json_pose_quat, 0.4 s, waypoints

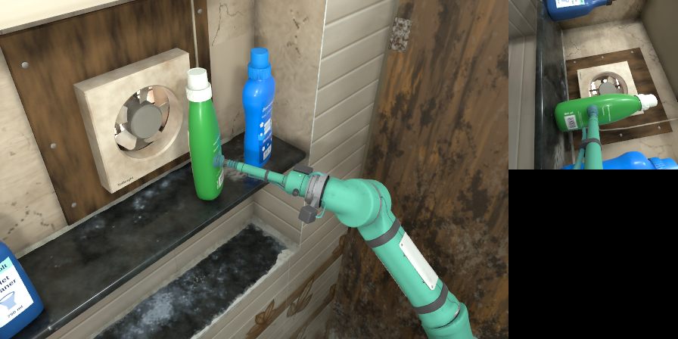R 389 516 480, 42 91 2, 0 -3 100, 0. Camera -314 456 1009, 78 -2 -62, -3 -100 1
{"arm": {"position": [0.389, 0.516, 0.480], "rotation": [0.151, 0.155, 0.681, 0.699], "gripper": 0.000}}

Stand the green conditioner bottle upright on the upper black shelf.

{"arm": {"position": [0.390, 0.517, 0.474], "rotation": [0.163, 0.146, 0.672, 0.708]}}
